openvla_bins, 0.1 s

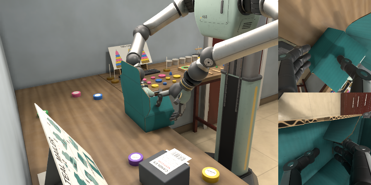R 67 114 1157, 33 88 -34, 28 -44 -86, 34, tips 0 -21 142, 23 32 147, 0 31 146, -23 31 147. L 118 75 1063, -46 68 57, -80 -60 7, 64, tips 0 40 145, 23 -42 147, 0 -42 147, -23 -42 147. Base. Camera 566, -5 -93 -37

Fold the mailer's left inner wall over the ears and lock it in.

128 128 129 127 128 127 65 128 133 127 128 126 128 128 125 127 128 126 128 128 128 129 124 135 129 151 128 129 128 128 128 128 128 128 128 128 127 128 128 128 128
